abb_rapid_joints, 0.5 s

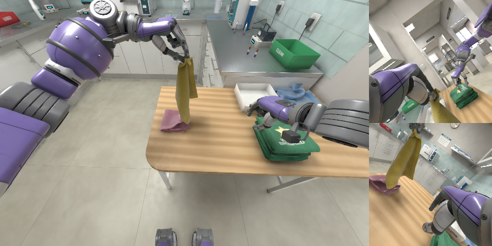R joints 90 87 -78 142 35 -50 62, 435 -241 978, 24 5 -97, 95 20 25, 21, tips 15 22 124, 15 72 125, 6 43 74, -10 40 66. L joints 96 27 -48 69 129 -73 -62, 558 3 1138, -6 -65 -76, 7 75 -66, 0, tips 18 -41 123, 16 -57 125, 6 -45 63, -11 -43 56. Torso joints 433. Base. Head 0 52. Camera 161 0 1309, 62 0 -78, 0 -100 0
T_ROB_R: MoveAbsJ [90.4,87.3,-77.9,141.8,34.6,-50.3,62.2], vmax, fine, tool0;
T_ROB_R: g_MoveTo 21.1;
T_ROB_R: Set_thumb [14.9,21.6,124.2];
T_ROB_R: Set_index [15.4,72.1,125.5];
T_ROB_R: Set_middle [6.1,43.3,74.2];
T_ROB_R: Set_ring [-10.2,40.0,65.8];
T_ROB_L: MoveAbsJ [96.5,27.4,-47.8,69.1,129.0,-73.2,-61.7], vmax, fine, tool0;
T_ROB_L: g_MoveTo 0.0;
T_ROB_L: Set_thumb [17.5,-40.5,123.0];
T_ROB_L: Set_index [16.0,-56.8,125.0];
T_ROB_L: Set_middle [6.4,-45.3,62.6];
T_ROB_L: Set_ring [-10.7,-42.8,55.5];
Set_torso [432.9];
Set_base [0.0,0.0,0.0];
Set_head [-0.1,51.7];

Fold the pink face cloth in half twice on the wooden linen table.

T_ROB_R: MoveAbsJ [87.0,70.3,-83.7,142.3,17.4,-65.1,75.6], vmax, fine, tool0;
T_ROB_R: g_MoveTo 21.3;
T_ROB_R: Set_thumb [15.1,21.9,124.2];
T_ROB_R: Set_index [15.2,71.8,125.4];
T_ROB_R: Set_middle [6.0,43.2,74.2];
T_ROB_R: Set_ring [-10.2,40.0,65.9];
T_ROB_L: MoveAbsJ [97.9,27.4,-46.0,63.6,130.8,-77.4,-64.0], vmax, fine, tool0;
T_ROB_L: Set_thumb [17.3,-55.7,117.3];
T_ROB_L: Set_index [18.8,-39.0,117.6];
T_ROB_L: Set_middle [6.4,-44.6,62.7];
T_ROB_L: Set_ring [-10.8,-42.9,55.5];
Set_torso [433.7];
